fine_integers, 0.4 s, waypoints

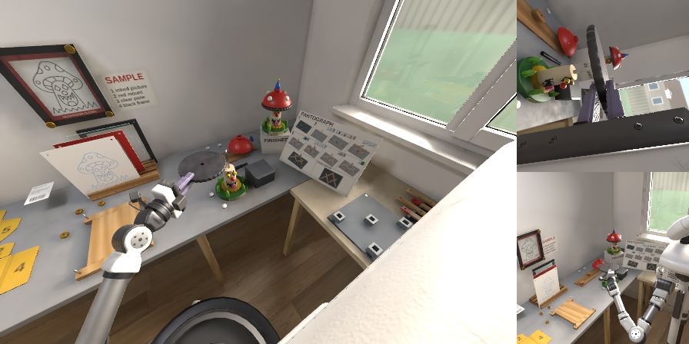R 704 -62 1014, 63 -78 -2, 1 -2 100, 12. Base. Head -31 43. Camera 241 -43 1416, 63 -38 -68, -52 -85 0
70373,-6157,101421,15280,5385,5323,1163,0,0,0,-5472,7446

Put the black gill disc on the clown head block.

69683,-9057,101574,15161,5219,5335,42,23,9,1,-5457,7446
